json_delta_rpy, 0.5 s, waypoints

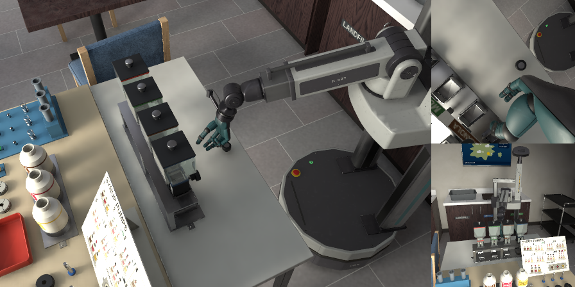R 691 24 131, 77 38 -51, -45 -23 -86, 51, tips 15 14 122, 24 81 123, 6 80 123, -9 31 78, -18 32 70. Base. Camera 777 912 1322, -9 -59 -80, -99 16 -1

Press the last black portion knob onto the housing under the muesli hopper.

{"arm": {"position": {"x": -65.5, "y": -32.0, "z": -43.2}, "rotation": {"roll": -19.3, "pitch": 34.0, "yaw": 6.8}, "thumb": {"thumb_x": 0.1, "thumb_y": -0.2, "thumb_z": 0.0}, "index": {"index_x": 0.0, "index_y": -0.2, "index_z": 0.0}, "middle": {"middle_x": 0.0, "middle_y": 0.1, "middle_z": 0.0}, "ring": {"ring_x": 0.0, "ring_y": -0.1, "ring_z": -0.3}, "little": {"little_x": 0.2, "little_y": 0.2, "little_z": 0.4}}, "base": {"forward": 0.0, "left": 0.1, "turn_left": 0.0}}
